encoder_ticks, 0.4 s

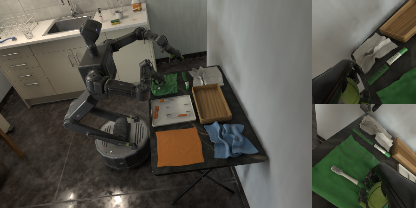R joints 78 17 -88 111 50 -94 92, 424 15 7, -14 0 -99, 99 -1 -14, 2, tips 18 34 106, 18 57 108, 6 45 63, -10 43 56, -22 42 51. L joints 91 37 -84 97 61 -76 57, 573 133 114, -1 1 -100, -100 8 1, 23, tips 16 -21 106, 17 -73 108, 6 -43 74, -10 -40 66, -22 -39 60. Torso joints 258. Base. Camera 547 -1335 1029, -10 74 -66, 99 0 -15
2934,2243,1045,3307,2613,980,3094,2,18,34,106,18,57,108,6,45,63,-10,43,56,-22,42,51,3083,2472,1092,3147,2743,1189,2695,23,16,-21,106,17,-73,108,6,-43,74,-10,-40,66,-22,-39,60,258,0,0,2048

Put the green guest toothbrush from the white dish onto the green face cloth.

2931,2245,1043,3309,2609,982,3094,0,18,36,105,19,54,107,6,45,63,-10,43,56,-21,42,51,3083,2472,1092,3147,2743,1189,2695,23,16,-20,106,17,-73,107,6,-44,74,-9,-40,66,-22,-39,60,258,0,0,2048
